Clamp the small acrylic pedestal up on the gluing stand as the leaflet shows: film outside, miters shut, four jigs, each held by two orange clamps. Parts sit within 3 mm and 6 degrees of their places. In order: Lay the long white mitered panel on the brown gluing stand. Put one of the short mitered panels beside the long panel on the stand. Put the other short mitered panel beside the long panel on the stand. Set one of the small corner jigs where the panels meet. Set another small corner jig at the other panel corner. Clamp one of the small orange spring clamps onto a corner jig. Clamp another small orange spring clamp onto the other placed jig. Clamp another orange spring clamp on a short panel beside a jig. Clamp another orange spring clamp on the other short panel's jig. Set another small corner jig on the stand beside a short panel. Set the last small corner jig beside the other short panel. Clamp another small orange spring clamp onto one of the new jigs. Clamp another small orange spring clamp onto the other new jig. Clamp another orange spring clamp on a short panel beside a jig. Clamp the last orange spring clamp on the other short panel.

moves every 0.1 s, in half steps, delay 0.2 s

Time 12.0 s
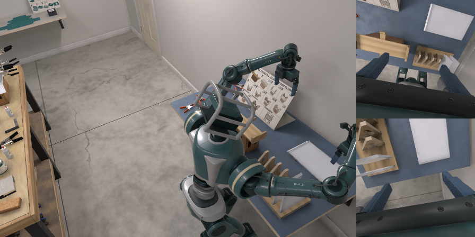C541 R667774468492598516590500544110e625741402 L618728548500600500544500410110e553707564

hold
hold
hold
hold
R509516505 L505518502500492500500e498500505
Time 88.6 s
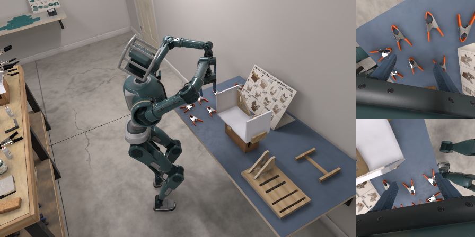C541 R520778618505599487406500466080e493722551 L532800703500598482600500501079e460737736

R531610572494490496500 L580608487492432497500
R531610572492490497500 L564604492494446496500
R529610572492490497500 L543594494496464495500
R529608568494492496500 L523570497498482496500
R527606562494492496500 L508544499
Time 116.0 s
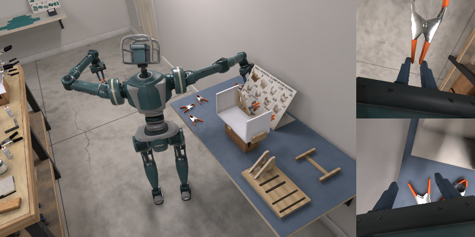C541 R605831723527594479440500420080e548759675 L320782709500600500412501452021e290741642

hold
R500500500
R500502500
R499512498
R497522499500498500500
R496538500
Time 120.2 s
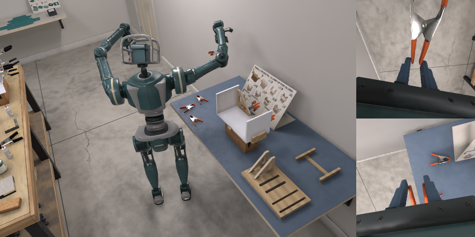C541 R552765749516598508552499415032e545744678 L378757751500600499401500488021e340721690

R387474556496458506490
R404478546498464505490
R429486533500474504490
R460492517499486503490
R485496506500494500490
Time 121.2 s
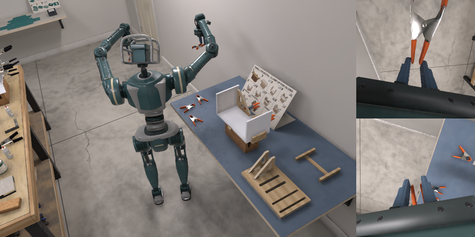C541 R520758764506599509582500443024e533737692 L378757751500600499401500488021e340721690

B494498484
B488496470
B483494458
B479493446
R502498499 B476492437
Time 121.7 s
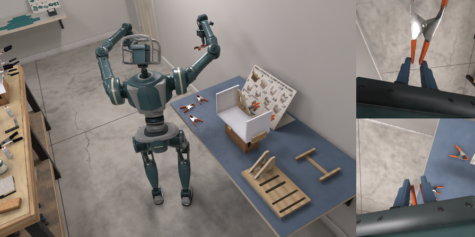C541 R529758755507599509579500438024e540737680 L387757750501600499400500493021e347721692

B473491430
B470490424
B469491422
L499500498 B470491423
B471491426
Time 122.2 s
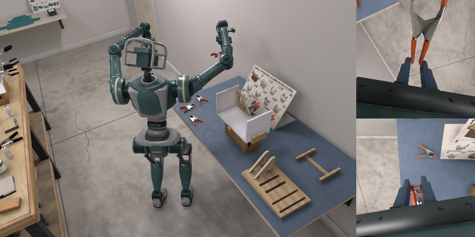C541 R568758705509599507559500419024e557737633 L430757740500600499402500521021e373721695

B473491430
B476492437
B479493446
B484495458
B489496471
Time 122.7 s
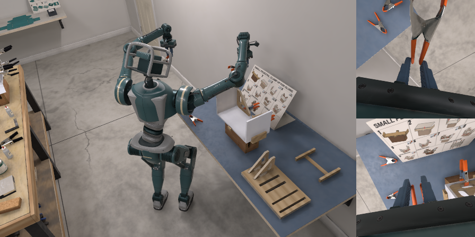C541 R589758654510599505537501407024e561737587 L464757721499600499410500544021e398721691

B494498484
B499498492
B502494488
L501500502498500501500 B505488476
B507481462
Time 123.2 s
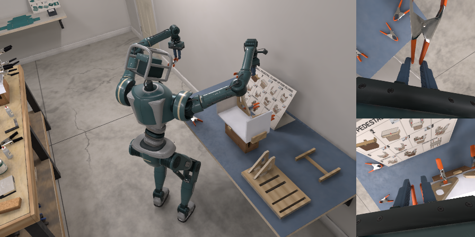C541 R592758641511599504531500405024e561737575 L472757715500600499413500550021e405721690

B509475450
R502502499 B510470440
B511467433
B511465427
B512463424
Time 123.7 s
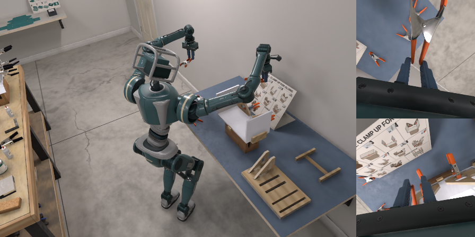C541 R612758611511599502515500401024e570737548 L505757705499600498423500563021e439721690

B512463425
B512464427
B511466431
B510470438
B508474447
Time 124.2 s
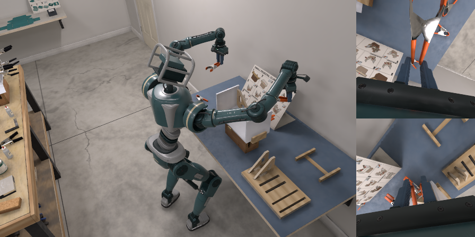C541 R631759556511599499488500401024e574737507 L554757675498600499443500582021e486721679

B507480458
B505486471
B503493484
hold
hold
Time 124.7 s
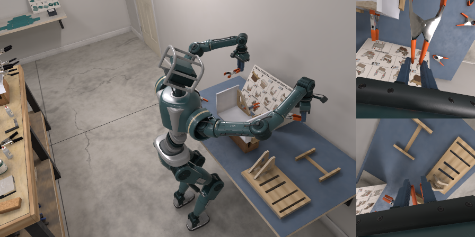C541 R635759522511599498472501404024e572737486 L578757651498600499456500590021e508721668

hold
hold
hold
R500498520500494500500 L513502490
R498498545501488502500 L529504477500502500500
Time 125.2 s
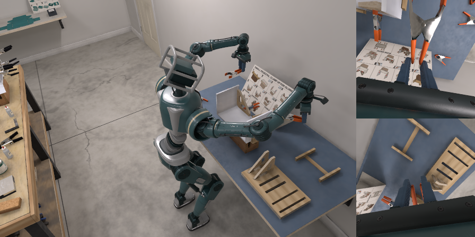C541 R635758521511599497472500404024e572737486 L578757651498600499457500590021e508721668

R497498580500478504500 L553512457502504499500
R496498606500470504500 L570520446502504499500
R495496629502464504500e523472577 L573538442501504497500
R494496633502462506500e518470588 L565552450501504497500
R494496631502462506500 L549566468
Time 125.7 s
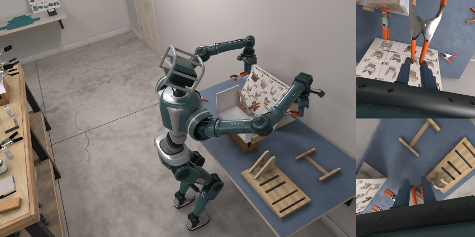C541 R634758543508600499493500400024e576733499 L592762641498600499459500591021e521726652

R496504626502462504500 L535574485
R498528601500462504500 L520564500
R501554572500462504500 L510542502
R505578537500464504500 L504518500
R506588515500468504500 L501508497
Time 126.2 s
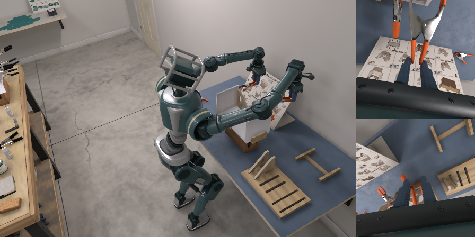C541 R632761570503600501524500403024e580732521 L600777637499600500460500592021e527736645

R506574504500476504500
R505550502501482502500
R503524501
hold
L500498500
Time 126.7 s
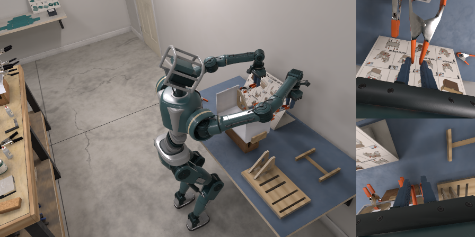C541 R634779574500600501547501412024e583740520 L600779637499600500460500592021e527737646

hold
hold
R500506500502500495500 L503508501500502500500
R502516499505500487500 L504520500e499504503
R503526501511502476500 L507534501501502497500e498506512
R503532501515502469500 L507540501501504497500e497512514
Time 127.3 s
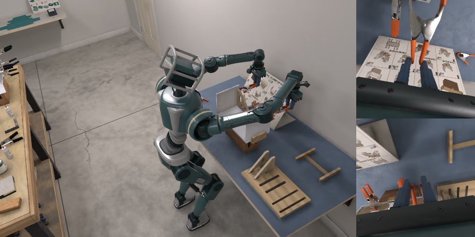C541 R634780574503600502547501412024e583741517 L601780637499600500461500592021e527737645

R497530499515502469500 L499536498e495512519
R489522496512502477500 L491526495499502498500e492500527
R482512493507500486500 L484512494
R476506489 L478502490
R476500489 L477498488
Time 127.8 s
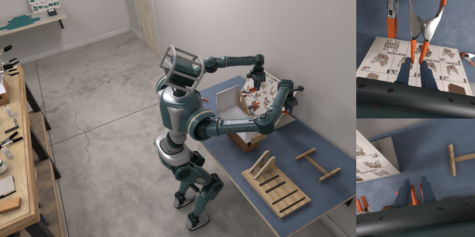C541 R633787574526596513546500411024e580745501 L600788636501600500463500593021e526738651

R477500488 L480500489
R483500492 L486500493
R491500493 L489500496
hold
L497500499
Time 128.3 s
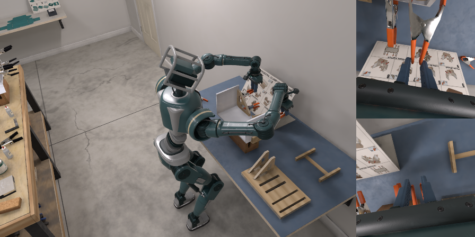C541 R628788571527595514546500411024e579745496 L596788634502600500463501593021e523736656

hold
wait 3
L497500499
R500500500500500500527 L497500499500500500529
hold
hold
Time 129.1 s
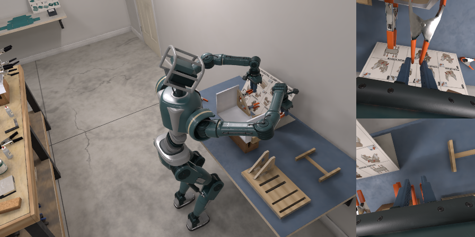C541 R627788571527595514546500411024e579745496 L595788633502600500462501593034e523736657

hold
hold
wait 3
R497490497 L500490500
R491478495 L498476501
R486466487499500503500 L492462506
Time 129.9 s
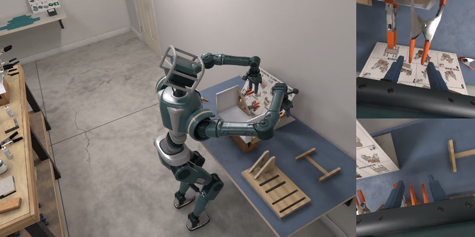C541 R627788571527595514546500411051e579745496 L595788633501600500463501593050e523735657

R478462475499500507490 L479456516501498502500
R469474448494496516500 L455466537501496502500e463468546
R460490423487490521500 L432482555500496500500e441468576
R455506406485486526500 L412496573500496500500e420478598
R453514402483486527500 L401504578500496500500e410488598
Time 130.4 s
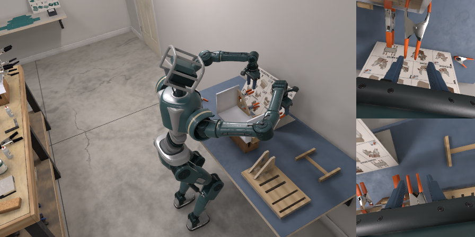C541 R621780560517598510548500413041e576743490 L586779641501600501461500592050e515729666

R461514421486488523500 L398506581500494500500e403496592
R474510446489492516500 L396508582e398502581
R489504474 L397508584499496503500e396508571
R496502491497500503500 L397508584499494503500e394516561
L400508580e394520552
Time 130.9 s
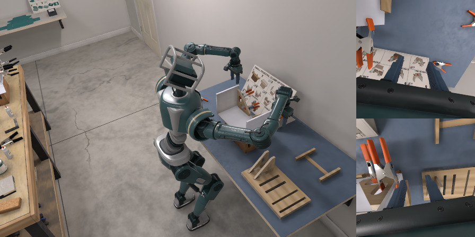C541 R613783543501600500556500417041e571745481 L562780659502600501458500591050e489728689

L407508573500496500500e400524541
L431506556e422520527
L453504538501498502500
L477502518
hold
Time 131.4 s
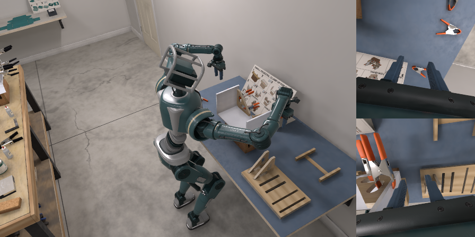C541 R613783542500600500555500417041e571745481 L539782677502600500454501589050e466733698

hold
L501500502
B499500499
B492495492
B479487480
B467480467
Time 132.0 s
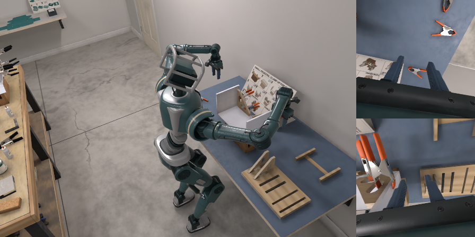C541 R612783541500600499555500416041e570745480 L538783678501600500455500589050e465734698

B461477461
B464479465
B474485475
B489493489
hold
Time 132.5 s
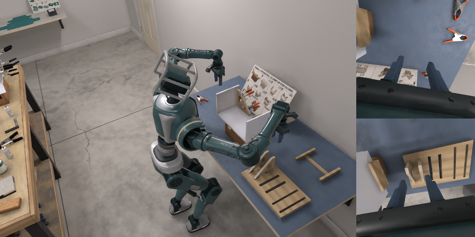C541 R597783509500600500545500411041e548745452 L539782653502600501465500594050e469734681

hold
hold
hold
hold
L500500500
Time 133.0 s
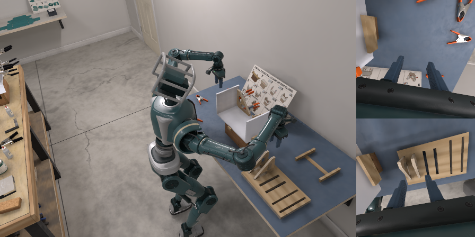C541 R596783507500600500545500410041e547745452 L539782652501600501466500594050e469734680

hold
hold
hold
R500502500 L497500503
R500516500 L485500515
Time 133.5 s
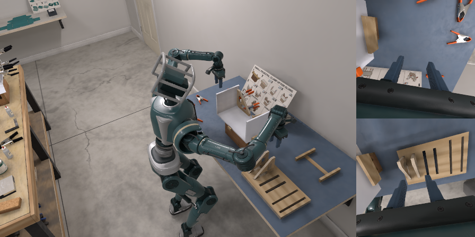C541 R596783507500600500544500410041e547745452 L539782651501600500466500594050e469734680

R500532500 L469500535500498500500
R499556503 L447500560500496500500
R497576503 L432500575500496500500
R496586506 L437502566
R496582506 L453502548498498501500
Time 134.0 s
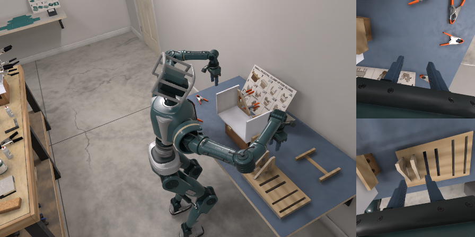C541 R596796507500600500545500411041e547749450 L527782665502600500463500593050e457739684

R499562507 L478500525
R500542504
R501522502 L500500500
R500508500
hold
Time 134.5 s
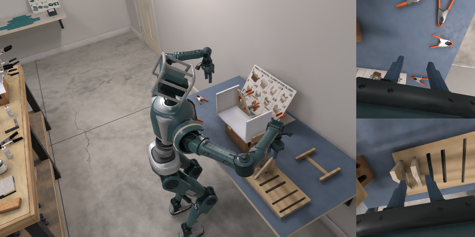C541 R595808509500600500545500411041e547754450 L523782669502600500463501593050e450743685

hold
R500508500500500500493
R500520500
R500538500497498499500
R500550500497498499493
R500556500e504508505
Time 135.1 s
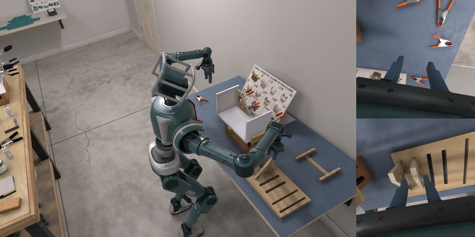C541 R596813509500600500545500411034e547755450 L523782669502600500463501593050e450743685

R499554498
R501542497
R499530498
R500514500
hold
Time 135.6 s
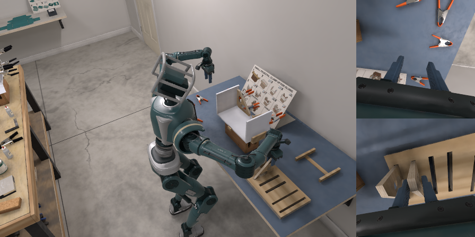C541 R596825508500600499545499411027e548757451 L523782669502600500463501593050e450743685

hold
R500500500500500500474
hold
hold
hold
hold
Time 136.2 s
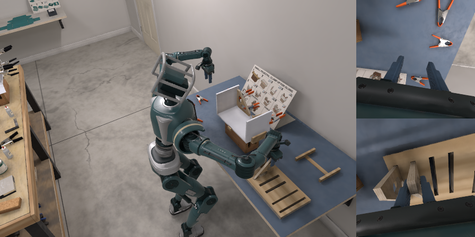C541 R595825508500600499545499411013e548758451 L523782669502600500463501593050e450743685

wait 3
R502488499
R500474500
R500450500
R496430500
R489408496
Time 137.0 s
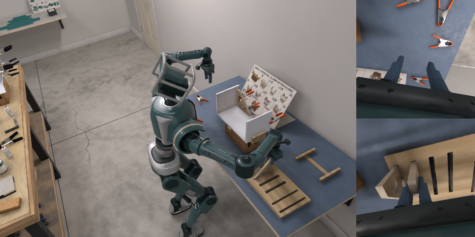C541 R595822508500600499545499411013e548756450 L523782669502600500463501593050e450743685

R482398495501498502500
R474398496501488502500
R465408500500474500500
R457432508500456500500
R454452515500440500500e491480495
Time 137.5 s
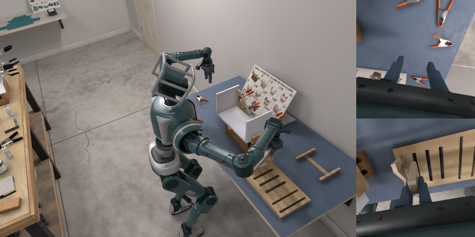C541 R591798507500600499550499414013e545751448 L523782669502600500463501593050e450743685

R452468521500430500500
R449472524500426500500
R447474523501426502500
R449472522501424502500
R449472524500424500500
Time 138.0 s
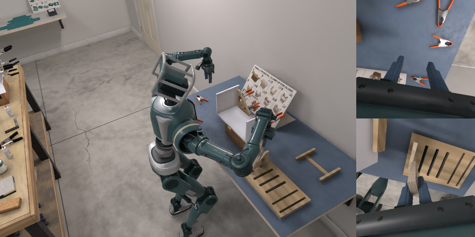C541 R578787512501600499590499456013e543748447 L523782669502600500463501593050e450743685

R448474525500424500500
R448476527500428500500
R448476531501432502500e507480512
R448480551501446502500e521476528
R446486571501462502500e536472548 Le499496498
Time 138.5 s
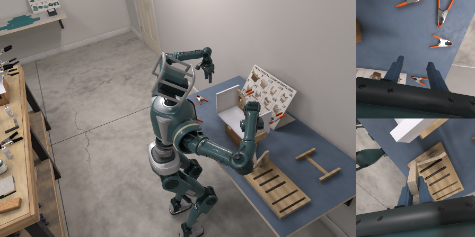C541 R565780518501600499598499522013e544745448 L523782669502600500463501593050e450743685

R445492594500480500500
R443496610
R442498619
R443500620501500502500e542458617
R447500619
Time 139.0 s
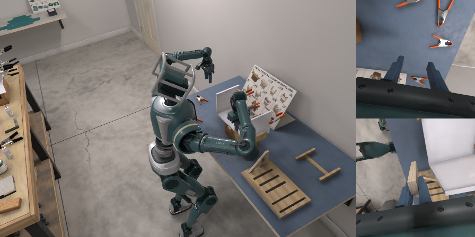C541 R550777540501600499589499545013e556736469 L523782669502600500463501593050e450742685

R452500617
R463502612
R480506605
R495508600
R505508596e492496588
